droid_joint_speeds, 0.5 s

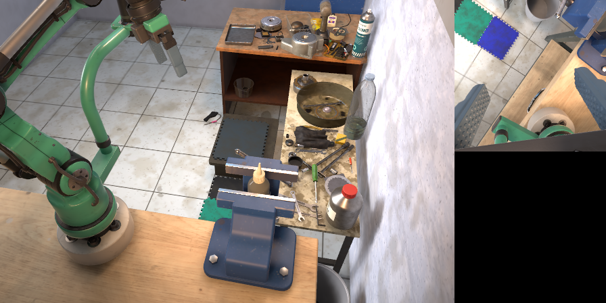R joints -69 -16 70 -14 84 -157, 130 218 291, 25 1 -97, 70 -69 18, 76. Camera 368 -325 654, -17 67 -72, 98 21 -4

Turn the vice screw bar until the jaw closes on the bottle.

[0.00, 0.01, 0.10, -0.09, 0.05, 0.68, 0.53]
